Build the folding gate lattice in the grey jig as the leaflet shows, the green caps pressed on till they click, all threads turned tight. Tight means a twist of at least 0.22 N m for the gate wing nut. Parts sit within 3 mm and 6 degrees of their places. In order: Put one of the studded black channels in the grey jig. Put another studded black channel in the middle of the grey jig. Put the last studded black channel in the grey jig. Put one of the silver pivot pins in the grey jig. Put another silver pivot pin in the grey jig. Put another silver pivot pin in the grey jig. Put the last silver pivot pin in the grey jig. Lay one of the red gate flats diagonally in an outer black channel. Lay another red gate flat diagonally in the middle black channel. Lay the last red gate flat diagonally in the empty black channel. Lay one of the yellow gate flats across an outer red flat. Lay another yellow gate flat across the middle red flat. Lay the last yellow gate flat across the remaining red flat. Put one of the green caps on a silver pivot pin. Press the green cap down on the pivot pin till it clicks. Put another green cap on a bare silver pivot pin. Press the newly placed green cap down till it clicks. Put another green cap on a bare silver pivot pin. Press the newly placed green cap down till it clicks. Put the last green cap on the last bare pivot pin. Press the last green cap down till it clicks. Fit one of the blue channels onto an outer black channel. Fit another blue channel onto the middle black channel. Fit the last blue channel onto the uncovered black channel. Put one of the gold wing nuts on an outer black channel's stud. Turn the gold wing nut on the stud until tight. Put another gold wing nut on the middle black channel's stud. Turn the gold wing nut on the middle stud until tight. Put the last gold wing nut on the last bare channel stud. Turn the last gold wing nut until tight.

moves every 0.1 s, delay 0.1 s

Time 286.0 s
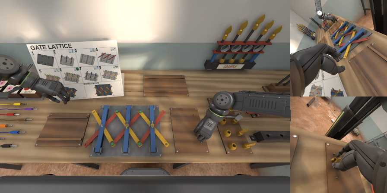C554 R567644295500600500441500419013t513522605i513557606m505537563r492534556l483533550e622557274 L412612324500600500400500500020t513477604i520444605m506444605r492466556l482467550e375550257 E500555

hold
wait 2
Rt499504500i500496500
Rt500506500i501494500
Rt500507500
Rt500506500i501492500
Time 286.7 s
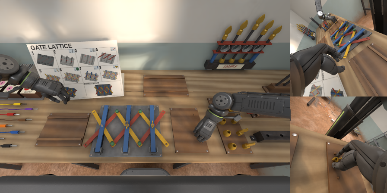C554 R567645295500600500441500419010t513524605i513555606m505537563r492534556l483533550e622558275 L412612324500600500400500500020t513477604i520444605m506444605r492466556l482467550e375550257 E500555

Rt500506500i501492500
Rt500503499i500495499
Rt500508497i501490496m500500499r500500499l500500499
Rt501513495i502485494m500500497r500500497l500500498
R501499500t502514495i503484494
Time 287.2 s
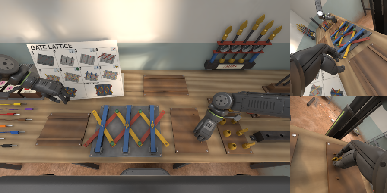C554 R567644295499600500441500419005t513527605i513553607m505537563r492534556l483533550e622558275 L412612324500600500400500500020t513477604i520444605m506444605r492466556l482467550e375550257 E500555

R500487500t502515495m500500497l500500498
R495474500m500500497r500500498l500500498e503487497
R479464501500501500500t501510497i502489496r500500498
R462463502t501507498i501492497m500500497r500500498l500500498
R445472504500503500500r500500498
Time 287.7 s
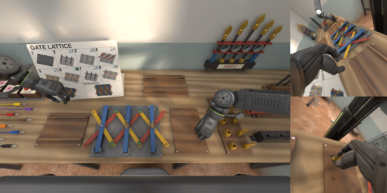C554 R566640295500600500441500419003t513529604i514551606m505537558r492533552l482533547e622555274 L412612324500600500400500500020t513477604i520444605m506444605r492466556l482467550e375550256 E500555

R434484506500504500500t501508497i501491497m500500497l500501498
R427492507500504500500t501510497i501489497r500501498e463502549
R424496506500505500500t501512497i501488497m500500498e455502552
R424498506500505501500t501513496i501487496m500501498r500501498l500501499e450503550
R424498506500505501500t501514495i502486495l500501499e447504546
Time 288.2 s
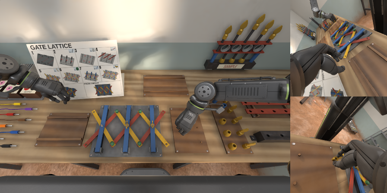C554 R544631298501600500438501421004t513528604i513551606m505537555r492534549l482534544e612554289 L412612324499600500400499500020t513477604i520444605m506444605r492466556l482467550e375550257 E500555

R424499506500505501500t502515495i503485494r500501499e444506542
R423499506500505501500l500500499e440508538
R423499506501505501500t502514495r499501499e439508533
R423498506501505501500e435506529
R423498506501505502500e434506524
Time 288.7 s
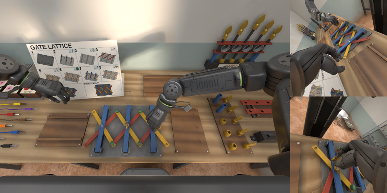C554 R512631301501600500433501426003t513528605i514551606m505538553r492535548l482535543e590555306 L412612324500600500400500500020t513477604i520444605m506444605r492466556l482467550e375550256 E500555

R423498506500505502500e433507519
R424498506500505501500
R424498507501505501500
R424498507501504501500e430510504
R425498506
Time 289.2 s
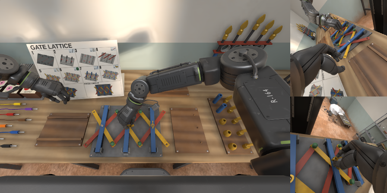C554 R482630304501600500428501430004t513528604i514551606m505538553r491535547l481535543e564558313 L412612324500600500400500500020t513477604i520444605m506444605r492466556l482467550e375550256 E500555

R430499506e437520493
R439501505e445527489
R453505504e457530487
R468509502e470529487
R482508501
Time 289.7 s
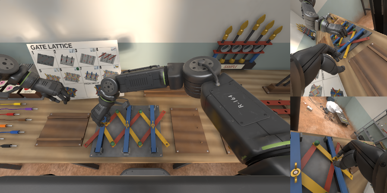C554 R458630307501600500427501432004t513528604i514551606m505538553r491535547l481535543e541565312 L413612324500600500400500500020t513477604i520444605m506444605r492466556l482467550e376550256 E500555

hold
Rt503513496i501488496m500500499r500501500
R499501499t502508498i500492498
Rt502507498i500494498m500499501l501500501
Rr500500501
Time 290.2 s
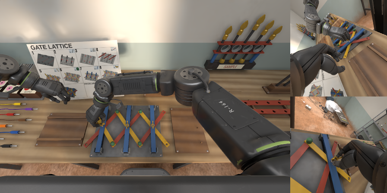C554 R451633307500600500427500432004t514528605i513551606m505538553r491536547l481535543e537571309 L413612324500600500400500500020t513477604i520444605m506444605r492466556l482467550e375550256 E500555

Rt500508498i501493498m500499502
R501501500r500499501l500499501
R500503501e497508497
R500506501e497512496
R500507500e498513495
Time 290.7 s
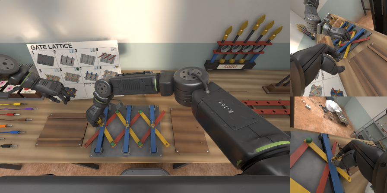C554 R451634307500600500427500432003t514528605i513552606m505537554r491535548l482534544e536571309 L413612324500600500400500500020t513477604i520444605m506444605r492466556l482467550e375550256 E500555

R501507499e498514495
R501505499
R501504499
hold
hold
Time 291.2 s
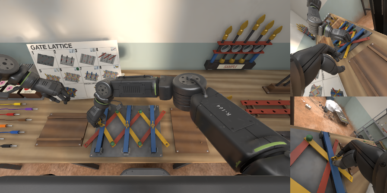C554 R451636308500600500427500432003t514528605i513552606m505537554r491535549l482534544e536576308 L413612324500600500400500500020t513477604i520444605m506444605r492466556l482467550e375550256 E500555

hold
R501498499t500503499i501496499
R501496499t500501500i500501500e500504499
R501491499t500499500e501504499
R500487498t500498500i499502500e501503499
R497485495500502500500t500498500i499502500
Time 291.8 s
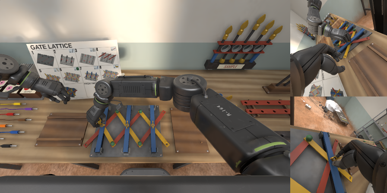C554 R451635308500600500427500432005t514527605i513553606m505537555r491535549l482534544e536576307 L413612324500600500400500500020t513477604i520444605m506444605r492466556l482467550e375550256 E500555

R495487492500504500500t500497500i499503500
R494490492500505500500t500492500i500507500m500499503r500500502l500500501
R496494494500506501500t499487500i500512500m500498504e500504499
R497497495500506501500t499483500i500515500m500500506r500499505l501499504e501507498
R498499496500506501500t499482499i500517499m500501505e502509497
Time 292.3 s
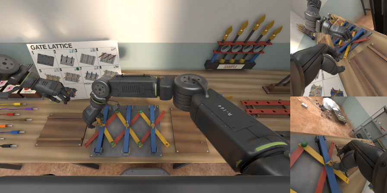C554 R449631306500600500423500436019t513517605i512562606m505536558r491535550l481534545e537576308 L413612324500600500400500500020t513477604i520444605m506444605r492466556l482467550e376550256 E500555

R498499497500506500500t500481499i500518499r500499504e501508497
R498499497500506500500l500499502
R499501497500506500500t500492500m500500501l500500502
R499503498500506500500r500500501
R498507498500506500500
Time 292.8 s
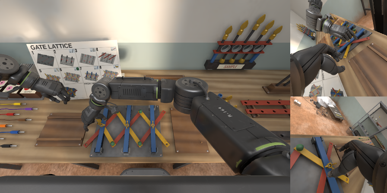C554 R448631305500600500418500442051t513496604i512583605m505537562r491534555l482533549e538579307 L413612324500600500400500500020t513477604i520444605m506444605r492466556l482467550e375550256 E500555

R497510498500506500500
R496512498500506501500
R496513497500505501500
R498509493e499511495
R501505489500502500500e501511495
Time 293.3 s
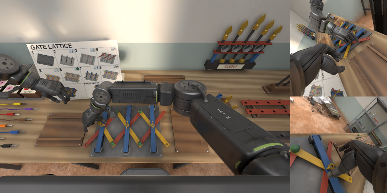C554 R446635304499600500414499449051t513496604i512583605m505537562r491534555l482533550e537581306 L413612324500600500400500500020t513477604i520444605m506444605r492466556l482467550e375550256 E500555

R502501486
R501500485
R498500485
R494499486
R491499488t504502501
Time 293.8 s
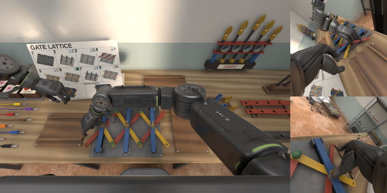C554 R446636300500600500414500450053t510494604i512583605m505537562r491534555l482533550e538584304 L413612323500600500400500500020t513477604i520444605m506444605r492466556l482467550e375550256 E500555

R488499490t504504501
R487500494t504505501
R486500497t503506501
R487500502t501506501
R488499506
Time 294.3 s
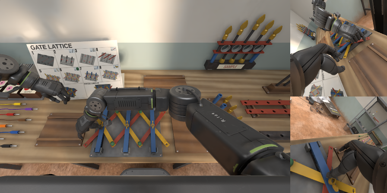C554 R441637298500600500413500450053t516494604i512583605m505537562r491534555l482533550e534584303 L412612324500600500400500500020t513477604i520444605m506444605r492466556l482467550e375550256 E500555

R491499510t498506501
R494499511t496505501
R498499513t495504501
R501500513t494502500
R505500513t493500500
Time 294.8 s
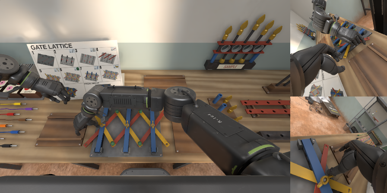C554 R438637302500600500413500450047t517500605i512583605m505537562r491534555l482533550e530584302 L413612324500600500400500500020t513477604i520444605m506444605r492466556l482467550e375550257 E500555

R509500511t493498499
R512500509t494496499
R514500506t495495499
R516500502t497494499
R516500498t498494499
